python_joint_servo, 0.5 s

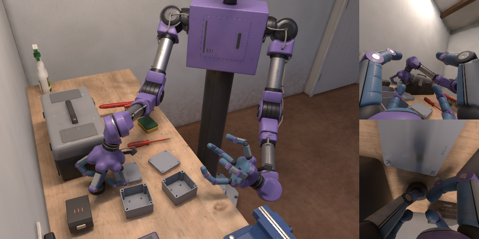R joints 40 5 69 29 -118 33, 747 -380 23, 21 -26 -94, 98 5 21, 13, tips 0 2 177, 34 0 132, 0 35 132, -34 0 132. L joints 27 0 54 -91 112 -163, 641 39 177, 7 -81 58, -49 49 73, 124, tips 0 72 179, 72 0 178, 0 -71 179, -71 0 178. Camera 1412 18 887, -79 -12 -60, -19 98 4
right.servo_j([0.700, 0.095, 1.206, 0.508, -2.057, 0.581])
right.gripper.move(0.013)
right.move_thumb(0.000, 0.002, 0.177)
right.move_index(0.034, 0.000, 0.132)
right.move_middle(0.000, 0.035, 0.132)
right.move_ring(-0.034, 0.000, 0.132)
left.servo_j([0.464, -0.006, 0.943, -1.583, 1.950, -2.851])
left.gripper.move(0.124)
left.move_thumb(0.000, 0.072, 0.179)
left.move_index(0.072, 0.000, 0.178)
left.move_middle(0.000, -0.071, 0.179)
left.move_ring(-0.071, 0.000, 0.178)

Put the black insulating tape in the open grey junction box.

right.servo_j([0.746, 0.123, 1.174, 0.721, -2.167, 0.630])
right.gripper.move(0.015)
right.move_thumb(0.000, 0.000, 0.178)
right.move_index(0.034, 0.000, 0.133)
right.move_middle(0.000, 0.035, 0.133)
right.move_ring(-0.035, 0.000, 0.132)
left.move_ring(-0.072, 0.000, 0.178)
